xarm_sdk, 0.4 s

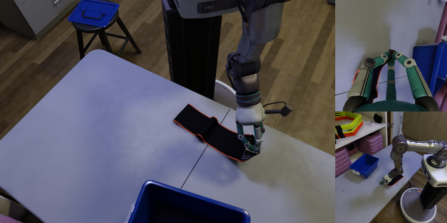R 485 0 93, 64 0 -77, 39 -86 33, 0, tips 0 -8 124, 6 3 125, -5 3 124. Camera 748 -248 799, -53 6 -85, 24 97 -8
arm.set_servo_cartesian([485.2, 0.1, 92.5, 156.9, -33.5, 37.4])
arm.set_gripper_position(0)
arm.move_thumb(0.0, -7.7, 123.7)
arm.move_index(5.7, 3.3, 124.9)
arm.move_middle(-5.0, 2.9, 124.2)

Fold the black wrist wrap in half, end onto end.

arm.set_servo_cartesian([424.0, -37.5, 120.0, 154.6, -29.6, 37.7])
arm.set_gripper_position(50)
arm.move_thumb(0.0, 7.4, 115.7)
arm.move_index(-11.3, -6.7, 111.9)
arm.move_middle(11.0, -6.1, 112.2)
